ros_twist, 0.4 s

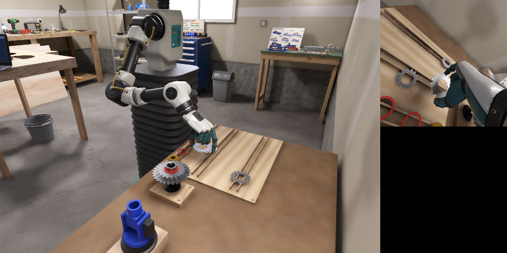R 466 -409 865, 4 -5 -100, 100 1 4, 47, tips 14 6 124, 16 90 126, 6 45 62, -10 43 56, -22 42 51. Base. Camera 801 -1041 1300, -47 76 -44, 85 52 0

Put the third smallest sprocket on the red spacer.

twist: {linear: {x: -0.006, y: -0.128, z: 0.045}, angular: {x: -0.26, y: -0.41, z: -0.10}}
gripper: {position: 0.032}
thumb: {thumb_x: 0.000, thumb_y: 0.000, thumb_z: 0.000}
index: {index_x: 0.000, index_y: 0.000, index_z: 0.000}
middle: {middle_x: 0.000, middle_y: 0.000, middle_z: 0.000}
ring: {ring_x: 0.000, ring_y: 0.000, ring_z: 0.000}
little: {little_x: 0.000, little_y: 0.000, little_z: 0.000}
cmd_vel: {linear: {x: 0.000, y: 0.000}, angular: {z: 0.000}}
